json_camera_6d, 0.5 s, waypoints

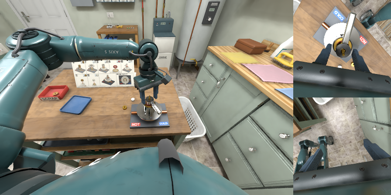R 480 61 239, 0 70 72, 99 12 -12, 110. L 13 5 459, 5 76 64, -85 37 -37, 55. Base. Head 10 46. Camera 469, 0 -70 -72
{"right": {"position": [0.480, 0.061, 0.239], "rotation": [0.168, -0.706, 0.688, 0.986, 0.121, -0.117], "gripper": 0.110}, "left": {"position": [0.013, 0.005, 0.459], "rotation": [0.524, 0.529, -0.668, -0.850, 0.372, -0.373], "gripper": 0.055}, "base": [0.000, 0.000, 0.000], "head": [0.169, 0.798]}

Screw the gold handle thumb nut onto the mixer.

{"right": {"position": [0.479, 0.061, 0.239], "rotation": [0.168, -0.706, 0.688, 0.986, 0.121, -0.117], "gripper": 0.110}, "left": {"position": [-0.040, -0.023, 0.458], "rotation": [0.723, 0.438, -0.535, -0.690, 0.509, -0.515], "gripper": 0.042}, "base": [0.000, 0.000, 0.000], "head": [0.169, 0.798]}
